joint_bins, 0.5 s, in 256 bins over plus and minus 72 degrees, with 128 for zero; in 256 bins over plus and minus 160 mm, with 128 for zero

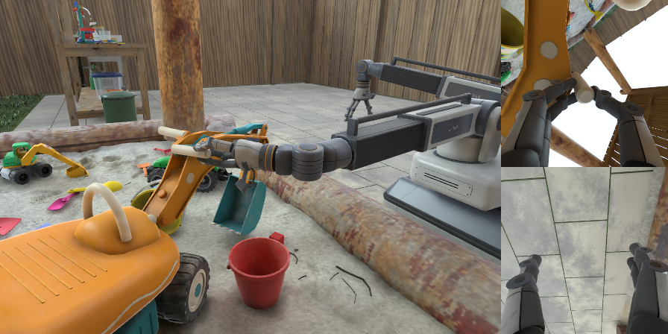R joints -17 100 237 0 -100 -73, 669 21 268, 0 0 -100, 0 100 0, 126, tips 0 -75 146, 12 74 147, -12 74 147. L joints 97 88 233 92 -51 134, 136 993 375, 69 72 0, -53 51 68, 13, tips 0 13 144, 12 -19 147, -12 -14 145. Torso joints 14. Camera -559 1191 601, 85 -39 -35, -42 -91 0

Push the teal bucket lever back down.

128 128 128 128 128 128 255 128 128 128 128 128 128 128 128 128 118 130 101 127 147 85 0 128 130 129 128 128 128 128 126 130 128
